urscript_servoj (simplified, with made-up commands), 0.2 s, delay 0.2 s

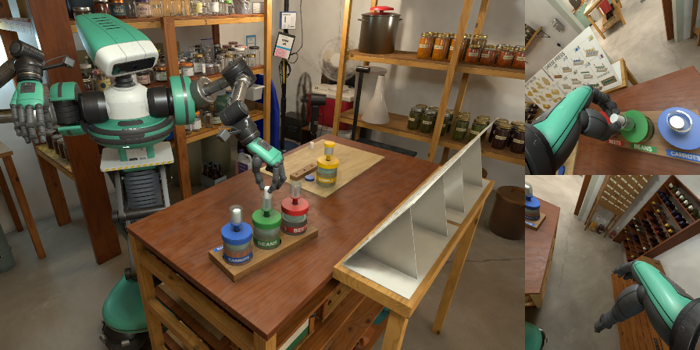R joints 98 64 -47 128 -94 109 -122, 376 -211 357, 0 0 -100, 100 0 0, 96, tips 15 -12 123, 21 106 124, 4 106 125, -13 107 122, -28 104 102. L joints -49 141 46 74 86 -72 81, 630 359 218, -1 0 -100, -64 -76 1, 13, tips 15 -33 124, 24 -59 126, 6 -62 125, -11 -43 56, -22 -42 51. Torso joints 286. Base. Camera 1440 76 686, -85 28 -45, 31 95 0
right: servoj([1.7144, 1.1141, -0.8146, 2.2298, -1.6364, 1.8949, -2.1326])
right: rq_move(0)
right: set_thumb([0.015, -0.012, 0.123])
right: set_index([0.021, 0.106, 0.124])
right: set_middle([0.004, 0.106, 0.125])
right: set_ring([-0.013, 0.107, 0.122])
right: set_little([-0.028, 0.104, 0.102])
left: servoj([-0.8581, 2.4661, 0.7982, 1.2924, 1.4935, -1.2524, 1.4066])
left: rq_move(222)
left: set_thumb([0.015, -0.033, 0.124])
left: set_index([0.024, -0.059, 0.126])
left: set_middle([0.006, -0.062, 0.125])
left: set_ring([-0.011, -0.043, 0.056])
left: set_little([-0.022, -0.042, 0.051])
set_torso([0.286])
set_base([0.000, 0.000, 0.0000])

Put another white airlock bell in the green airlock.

left: servoj([-0.8744, 2.4621, 0.7879, 1.3083, 1.4787, -1.2306, 1.4322])
left: rq_move(254)
left: set_thumb([0.017, -0.043, 0.121])
left: set_index([0.023, -0.053, 0.124])
left: set_middle([0.006, -0.058, 0.123])
left: set_little([-0.021, -0.041, 0.052])
